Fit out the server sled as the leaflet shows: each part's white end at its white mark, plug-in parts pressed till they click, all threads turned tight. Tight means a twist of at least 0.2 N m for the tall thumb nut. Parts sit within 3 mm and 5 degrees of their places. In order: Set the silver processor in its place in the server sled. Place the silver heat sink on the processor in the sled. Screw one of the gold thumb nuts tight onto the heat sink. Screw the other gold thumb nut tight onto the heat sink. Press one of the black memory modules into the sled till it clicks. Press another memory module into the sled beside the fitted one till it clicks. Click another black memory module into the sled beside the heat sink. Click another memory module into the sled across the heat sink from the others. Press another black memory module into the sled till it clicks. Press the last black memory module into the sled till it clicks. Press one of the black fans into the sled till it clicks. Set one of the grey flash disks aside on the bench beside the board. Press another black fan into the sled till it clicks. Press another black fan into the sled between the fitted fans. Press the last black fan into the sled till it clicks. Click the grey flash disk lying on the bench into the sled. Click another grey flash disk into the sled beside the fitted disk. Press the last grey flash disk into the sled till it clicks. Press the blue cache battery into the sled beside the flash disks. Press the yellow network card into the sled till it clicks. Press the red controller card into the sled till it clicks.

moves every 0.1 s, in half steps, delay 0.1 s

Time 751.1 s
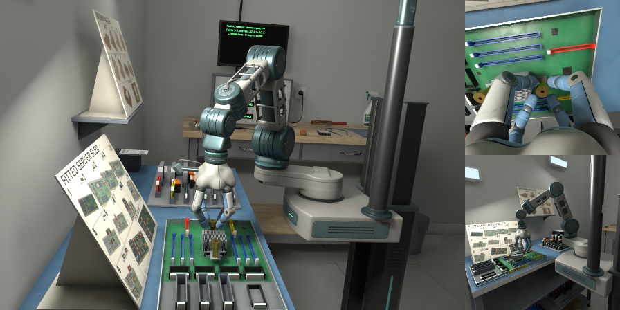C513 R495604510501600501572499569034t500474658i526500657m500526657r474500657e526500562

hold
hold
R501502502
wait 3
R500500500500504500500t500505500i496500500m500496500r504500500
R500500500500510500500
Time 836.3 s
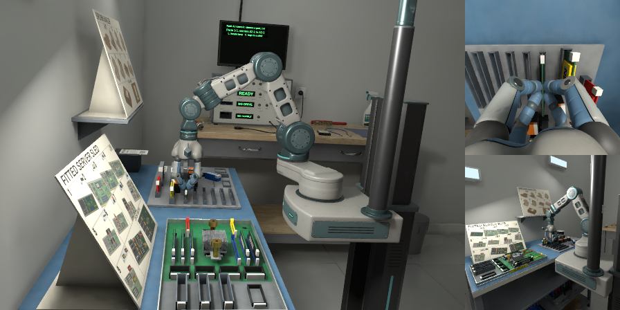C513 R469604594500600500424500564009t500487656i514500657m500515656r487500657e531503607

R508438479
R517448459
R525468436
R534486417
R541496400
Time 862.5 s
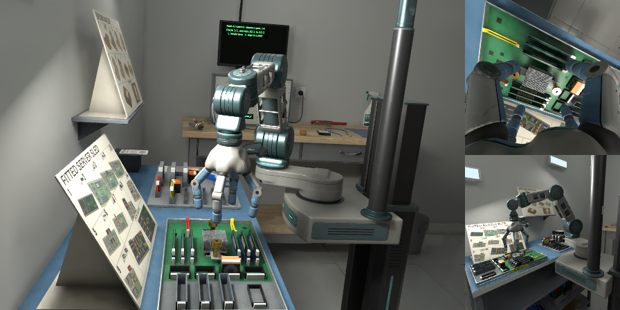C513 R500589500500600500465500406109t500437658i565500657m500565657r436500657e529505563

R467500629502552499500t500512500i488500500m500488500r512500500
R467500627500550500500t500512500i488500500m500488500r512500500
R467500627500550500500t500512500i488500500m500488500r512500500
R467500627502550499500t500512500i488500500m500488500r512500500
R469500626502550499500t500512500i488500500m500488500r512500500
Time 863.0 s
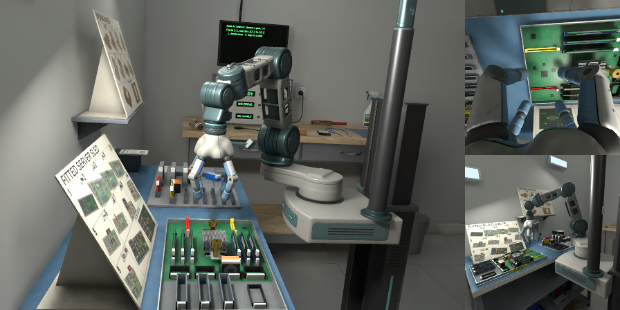C513 R491589534500600500426500433072t500456658i547500658m500547658r454500658e535500586

R468500624500550500500t500512500i488500500m500488500r512500500
R467500627500552500500t500512500i487500500m500487500r512500500
R467500627502552499500t500506500i488500500m500487500r512500500e522506552
R468500624502550499500t500505500i494500500m500494500r505500500e520504546
R470500626500550500500i495500500m500495500r504500500
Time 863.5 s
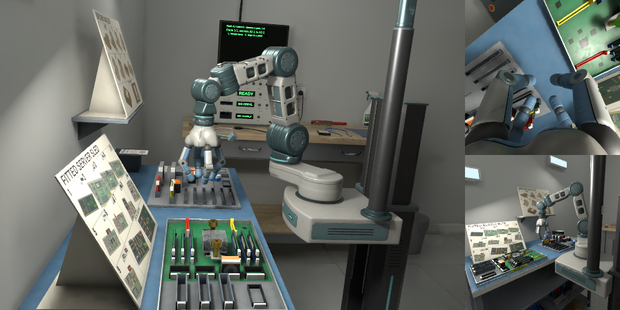C513 R482589568501600500403501475040t500471658i530500658m500530658r471500658e541499602

R466500625500550500500t500507498i492500497m500492497r508500497
R467500627502552499500t500501500i498500500m500498500r501500500
R467500627502552501500r500500501
R466500625502550501500r498500501
R468500624502550501500
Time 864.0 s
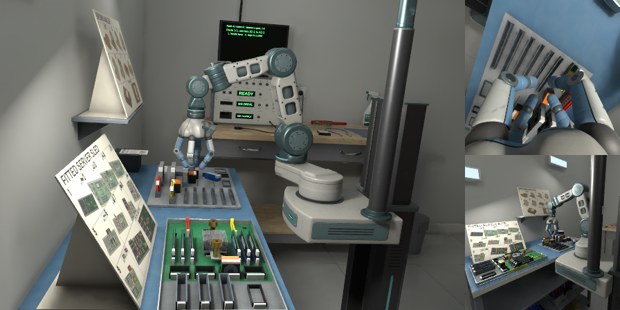C513 R473589602501600499402501522034t500473658i527500657m500527657r473500658e540500610

R470502624500550500500
R470506617500548500500e472518538
R473520600502540501500e471522536
R480532579502532501500
R484532553502522501500
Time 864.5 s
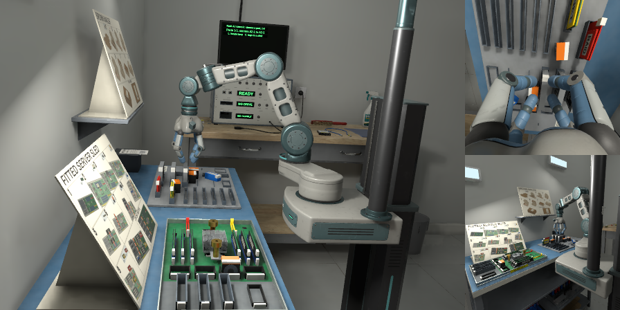C513 R466593631501600499419501559035t500473658i527500658m500527658r473500657e533505620

R491526532502514501500
R496514514
hold
R499500498500500500500
hold
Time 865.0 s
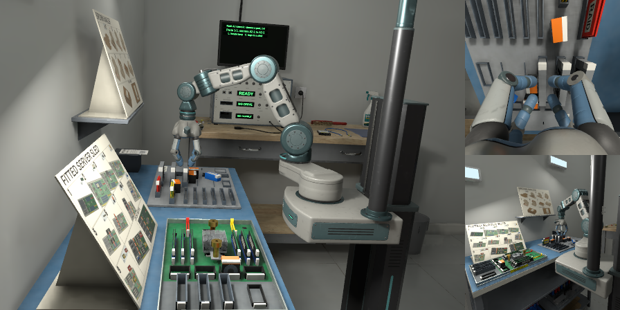C513 R464596635500600500423500564035t500473658i527500658m500527658r473500657e530506621

R500500500
R500502500
R499506498
R501512498
R501518498
R502520499
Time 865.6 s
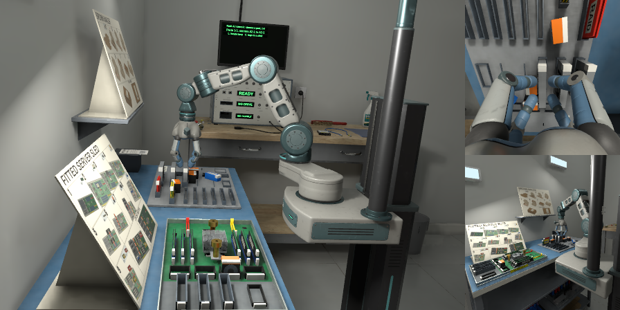C513 R464598635501600500423500564035t500473658i527500658m500527658r473500657e530507621

R500516500
R500510500
R499506498
hold
R500500500
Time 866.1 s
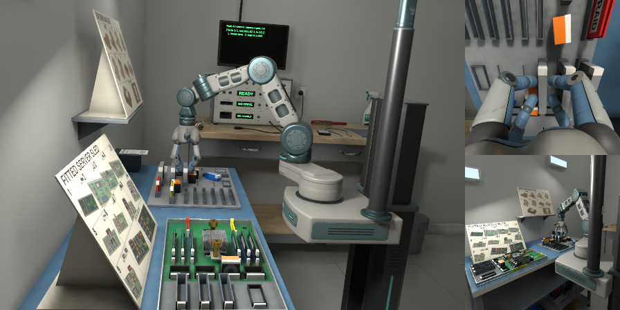C513 R464601634500600500423500564035t500473658i527500658m500527658r473500657e529507621

hold
Rt500505500i495500500m500495500r505500500
hold
Rt500506500i495500500m500494500r505500500
Rt500506500i495500500m500494500r505500500
Rt500501500i499500500m500499500r505500500
Rt500506497i491500496m500491496r507500497
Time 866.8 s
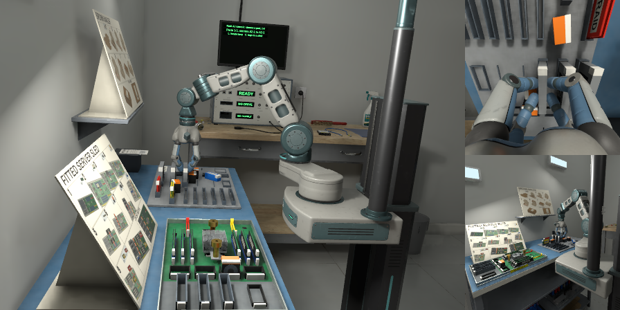C513 R464601634500600500423500564025t500479659i523500658m500522659r478500658e529507621

Rt500516491i476500487m500475486r522500487
Rt500525485i464500476m500463475r534500476
Rt500526484i462500473m500461472r537500474
hold
Rt500524485r535500475
hold
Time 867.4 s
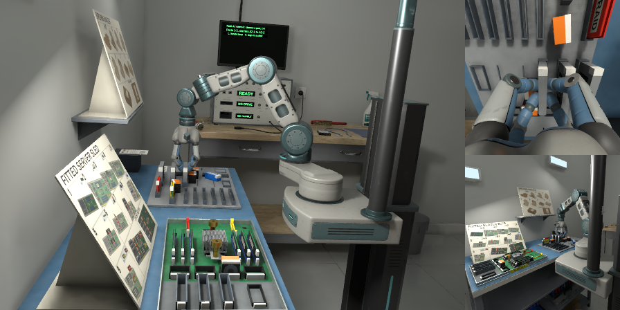C513 R464601635500600500423500564019t500482656i520500657m500520657r481500656e529507621

hold
R500488500
R500474500
R500456500
R501444498
R503448489
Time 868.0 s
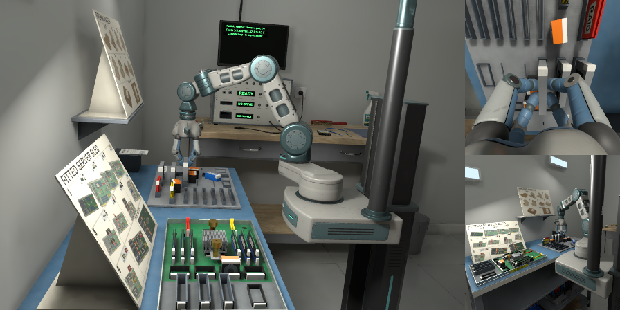C513 R464593634500600500423500564019t500482656i520500657m500520657r481500656e532505620

R507462475
R513482452
R518494428
R525498403
R533498386
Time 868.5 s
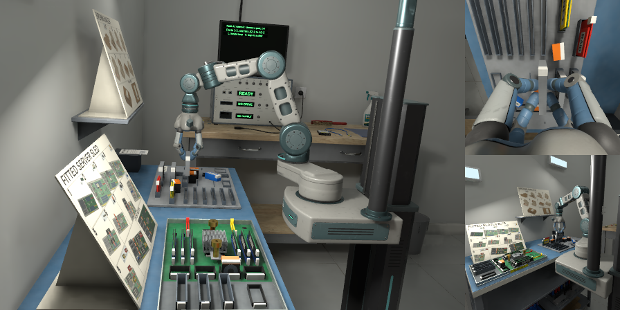C513 R469588619500600500423500564019t500482656i520500657m500520657r481500656e537501615

R536500375
R535500373
R535500371
R535500373
R534508377
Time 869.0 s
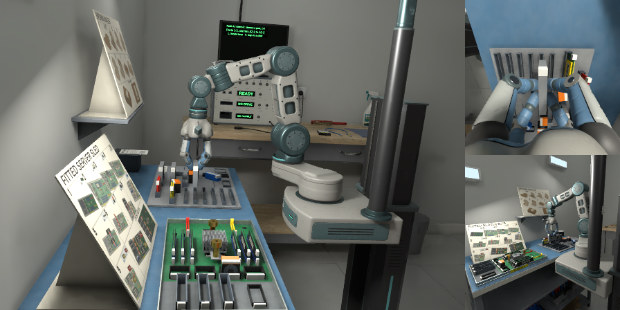C513 R479588585500600501423500564019t500482656i520500657m500520657r481500656e543498605

R533522386e490504474
R526540405
R521552429
R512546455
R506532477
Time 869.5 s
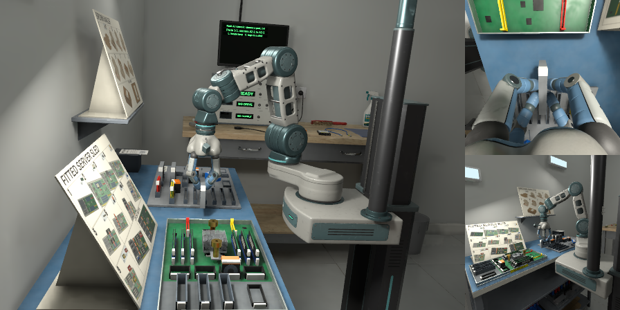C513 R485598563501600501423500564019t500482656i520500657m500520657r481500656e538500598

R502514493t500523487m501462473
hold
hold
hold
hold
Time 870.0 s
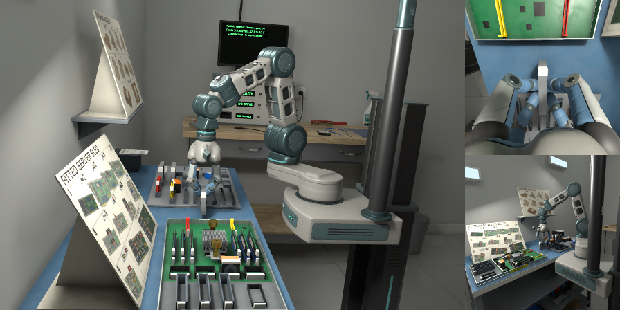C513 R486600562500600500423500564019t500482656i520500657m500520657r481500656e537500597

R501506502501498502500
R501512502
R501514502501500502500
R498512501
R500508500
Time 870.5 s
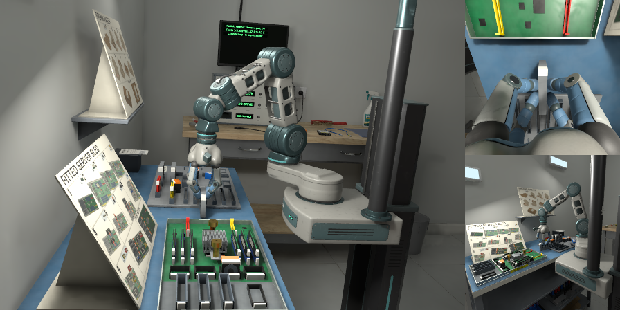C513 R485603562499600500422499563019t500482656i520500657m500520657r481500656e537500596

R500506500
R500506500
R500506500
hold
hold
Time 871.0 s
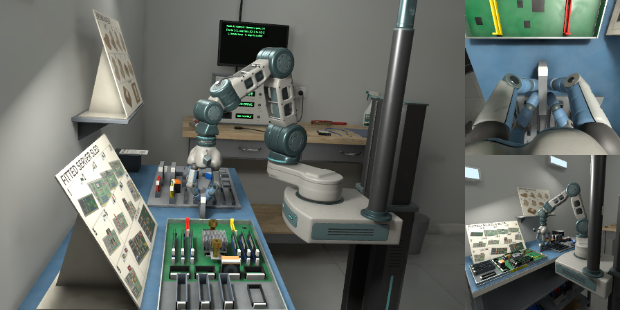C513 R485604562499600500422499563019t500482656i520500657m500520657r481500656e536500596

Rt500512494i480500489m501479488r519500489
Rt500500499i499500500m500499500r500500499
Rt500498500i502500500m500502500r498500500
Rt500496500i504500500m500504500r496500500
Rt500494500i506500499m500506499r495500500
Rt500493501i507500500m500507500r493500501
hold
Rt500498501i502500501m500502501r497500501
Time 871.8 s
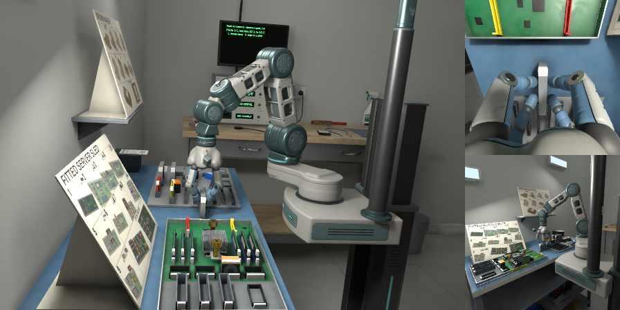C513 R485604562499600500422499563037t500472657i528500657m500528657r473500657e536500596

R500494500
R500486500i499500500
R500476500i499500500
R500470500
R500476500
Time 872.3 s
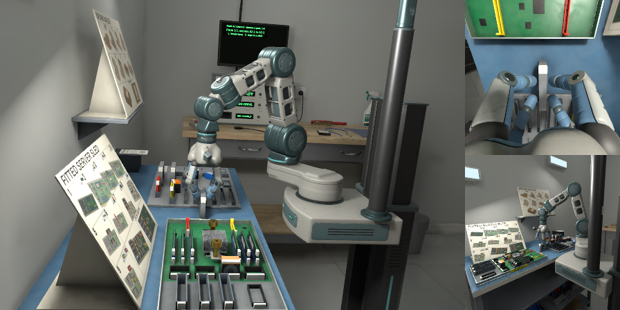C513 R485601562499600500422499563038t500472658i528500657m500529658r472500658e538500597

hold
R500498500
hold
hold
R495490506500506500500t500491500i509500500m500509500r491500500
R490484515500514500500
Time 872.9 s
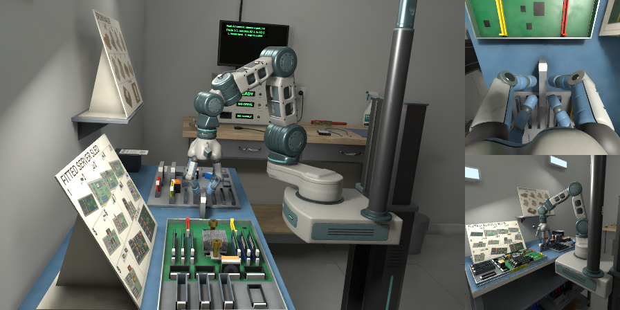C513 R485598562499600500423499563038t500472658i528500657m500529658r471500658e539499598

R482486530500526500500i508500500
R474492545500538500500
R464496563500554500500
R456500578500566500500
R450500586498574501500
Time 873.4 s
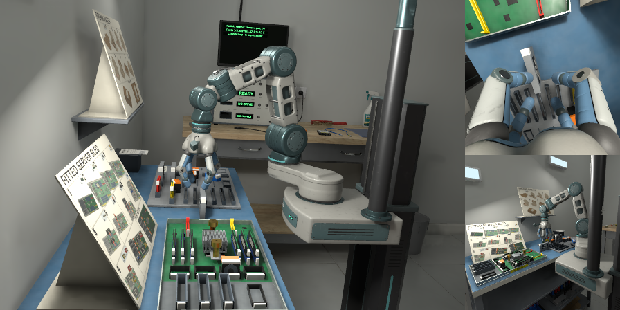C513 R478596574499600500450499587055t500463658i537500657m500537658r463500658e537500601

R450500590498578501500
R450500590500578500500e472514525
R451500588500576500500
R455502580500568500500
R460504568501560502500
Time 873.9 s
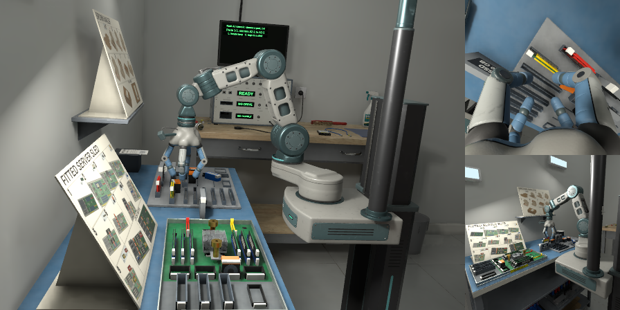C513 R465596597500600499519501598056t500463658i537500657m500537658r463500658e530503607

R469518551502546501500
R480532537502532501500
R487534520501518502500
R494526508500508500500
R499514502
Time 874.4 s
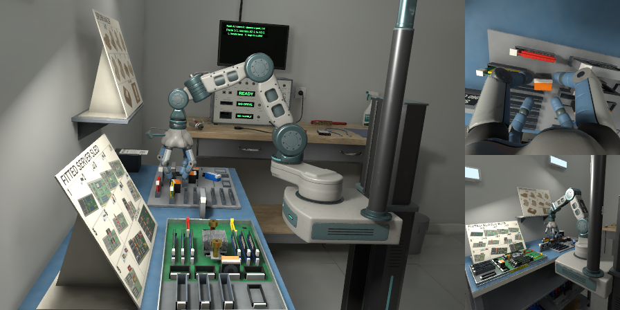C513 R458602608500600500549500587056t500463658i538500657m500537658r463500658e523506609

hold
hold
R502500499
hold
R502504499
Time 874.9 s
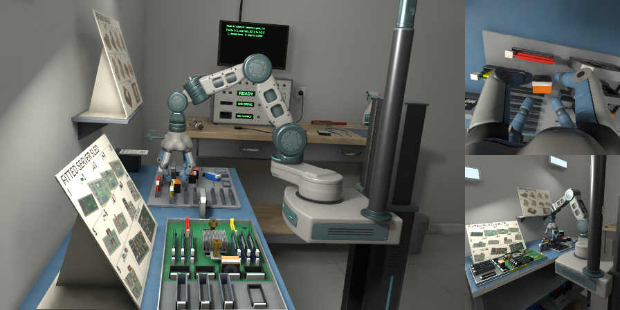C513 R458603608500600500550500587056t500463658i538500657m500537658r463500658e523506609

R504506499500502500500
R504512499
R504516499
R502520501
R500520500
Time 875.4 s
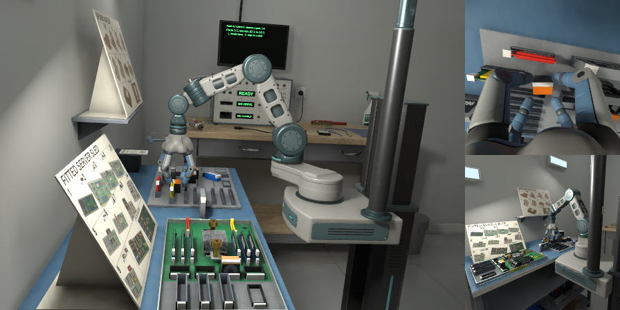C513 R459606608500600500550500586056t500463658i538500657m500537658r463500658e522506609

R500514500
R500508500
hold
hold
hold
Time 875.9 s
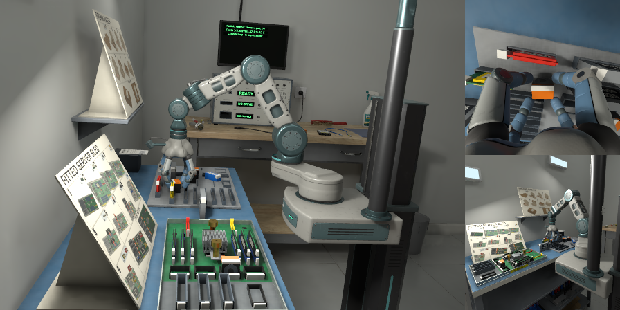C513 R459609608500600500550500586056t500463658i538500657m500537658r463500658e521507609

Rt500505500i495500500m500494500r505500500
hold
Rt500505500i495500500m500494500r505500500
Rt500505500i495500500m500494500r505500500
Rt500505500i495500500m500494500r505500500
Rt500500499i499500500m500499500r505500500
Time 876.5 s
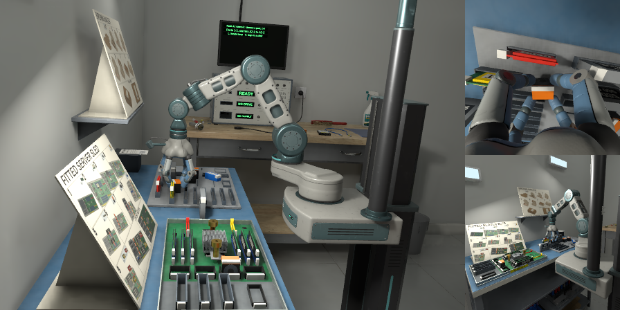C513 R459609608500600500550500586042t500469658i532500658m500531658r469500658e521507609

Rt500509496i487500495m500485494r513500495
Rt500519492i473500487m500472486r526500487
Rt500525488i463500479m500462478r536500479
Rm500464478
hold
Rm500465479
hold
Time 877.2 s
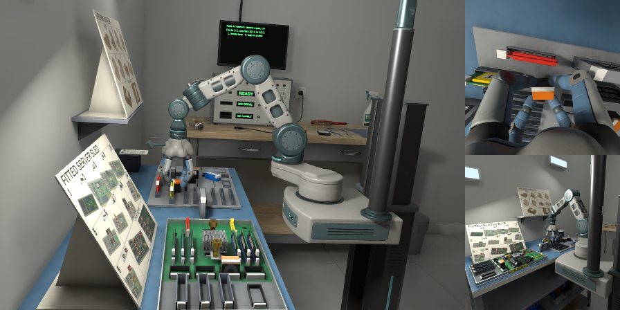C513 R459609608500600500550500586037t500472656i529500657m500528657r472500657e521507609

hold
R500490500
R500476500
R500452500
R499436498
R501434489500498500500
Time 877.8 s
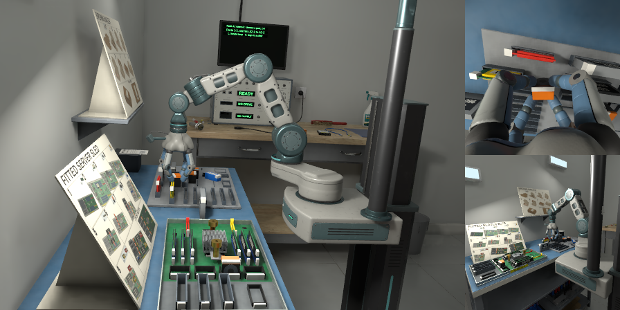C513 R459602608500600500550500586037t500472656i529500657m500528657r472500657e524506609

R503446476500494500500
R507466452500486500500
R508484429500480500500
R511494405500474500500e502498472
R514498385499468498500e499500467
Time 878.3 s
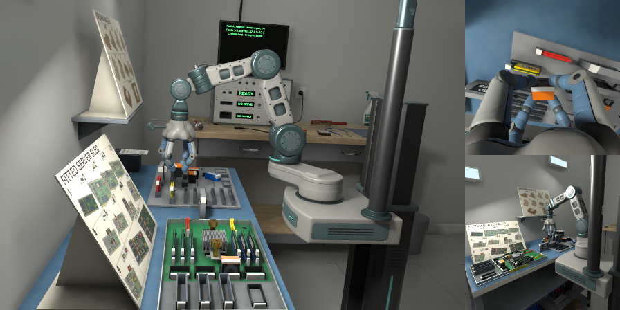C513 R461592593499600500537500593037t500472656i529500657m500528657r472500657e529502604

R517500376499466498500
R516500370500464500500
R516500370500464500500
R518500372500464500500
R518500372500464500500
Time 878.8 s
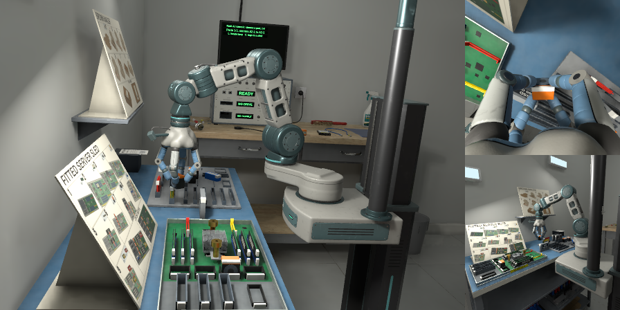C513 R466592559500600500505500600037t500472656i529500657m500528657r472500657e526502591

R516500370500464500500
R516500370500464500500
R516500370498464501500
R516500372498464501500e477522430
R516500372500464500500
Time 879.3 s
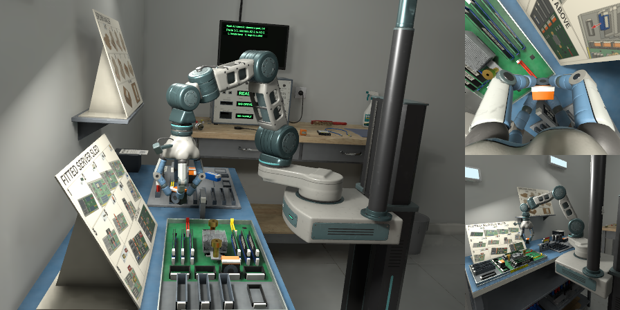C513 R471592524499600500472499596037t500472656i529500657m500528657r472500657e520505572

R518500372500464500500
R518500370498464501500
R516500370498464501500
R514502373500464500500
R517512374500464500500
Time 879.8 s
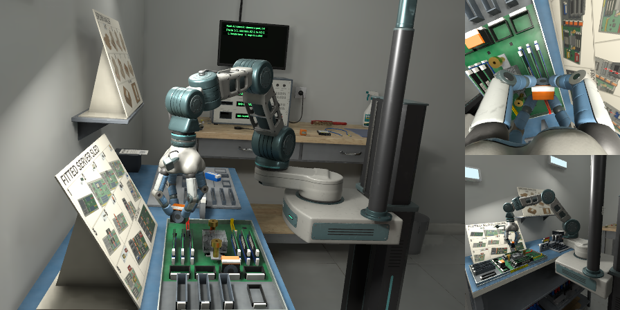C513 R475592489500600501441499581037t500472656i529500657m500528657r472500657e515513547

R517524380498466501500
R514542398498472501500t500522489r535499479e490550417
R510556420498478501500
R505550446498486501500
R503532468498492501500
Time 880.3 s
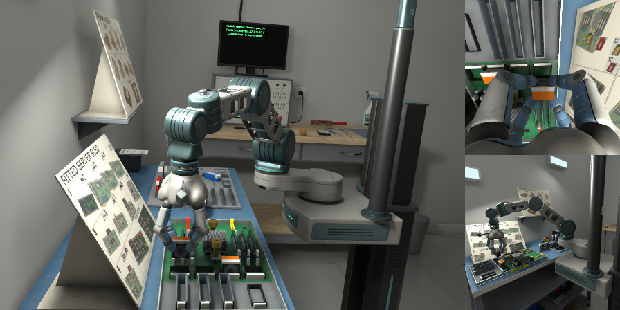C513 R479602464500600501424500565037t500472656i529500657m500528657r472500657e513524526

R502514487498496501500
R499504496
hold
hold
R501502502502502501500
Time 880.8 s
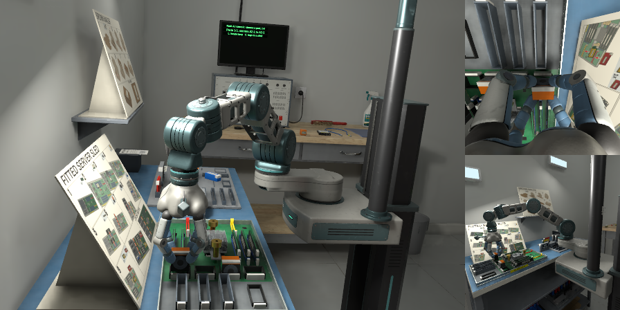C513 R479604462500600500422500563037t500472656i529500657m500528657r472500657e513526525

R501506504
R501510502502502501500
R499512502
R500512500
R500514500
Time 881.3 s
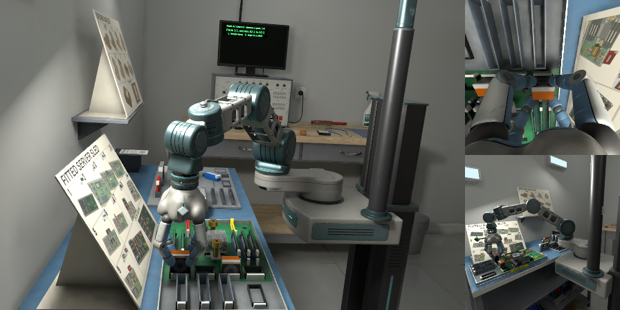C513 R479607462499600502423498564037t500472656i529500657m500528657r472500657e513527523

R501518502
R501522502
R501524502
R500528500
R498530501
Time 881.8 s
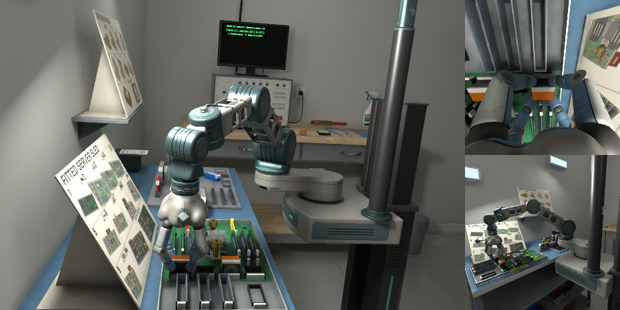C513 R479610462499600501423498564037t500472656i529500657m500528657r472500657e513527523

hold
R499520502
R499510502
R501504502
R501500502
hold
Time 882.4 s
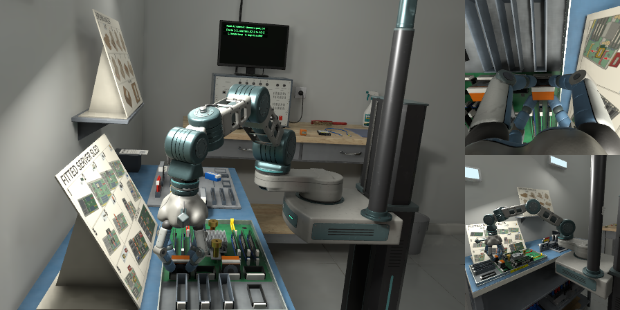C513 R479610462499600501423498564037t500472656i529500657m500528657r472500657e513527523

hold
Rt500512495i481500492m500481491r518500492
Rt500500501i499500500m500501500r499500500
Rt500498500i502500500m500502500r498500500
R499500502t500496500i504500500m500504500r496500500
Rt500496500r497500500
R498500501t500497500i502500500m500503500r497500500
Ri502500500
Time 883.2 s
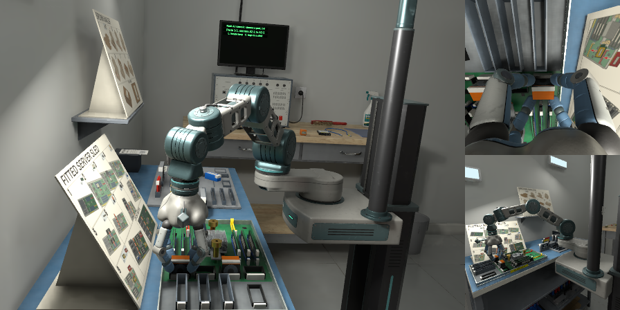C513 R479610463499600502423498564047t500466657i534500657m500532657r468500657e513527523

Rt500501500
R500494500t500500499i501500500m500503500r498500500
R500484500t500499500r498500500
R500466500t500498501i501500500r498500500
R500446500t500498501
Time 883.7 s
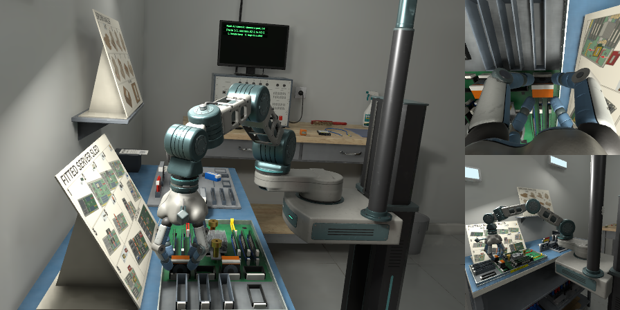C513 R479606463499600502423498564052t500465657i536500657m500536657r465500657e514526524

R501442510m500501500r499500500
R499454525
R498472549
R496488572t500499500
R497496595e506470584
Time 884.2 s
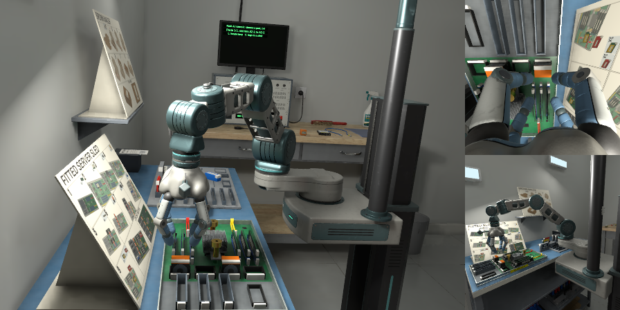C513 R479596472499600501423498564054t500464657i536500657m500537657r464500657e515518533

R497498616e508468598
R496498626
R496500628499502498500
R496500628
R495500631
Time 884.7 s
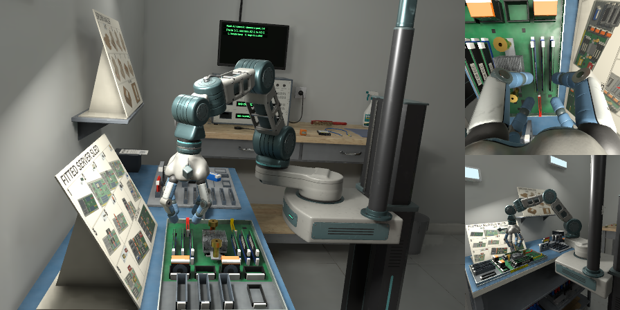C513 R477596505499600501424499565055t500463657i536500657m500537657r464500657e519509560

R495500631
R495500631
R495500631
R495500631
R496500628499502498500
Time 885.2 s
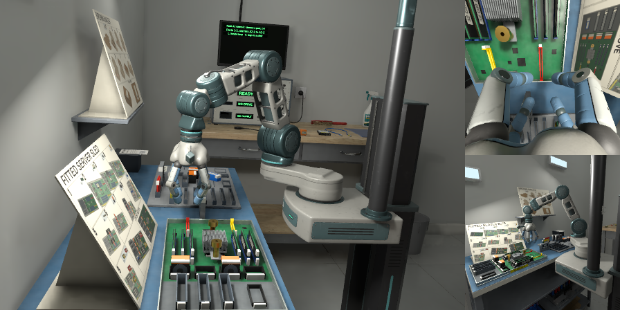C513 R476596540499600501424499565055t500463657i536500657m500537657r464500657e527503583

R496500628
R495500631
R495500631e531500562
R494498629
R497498630
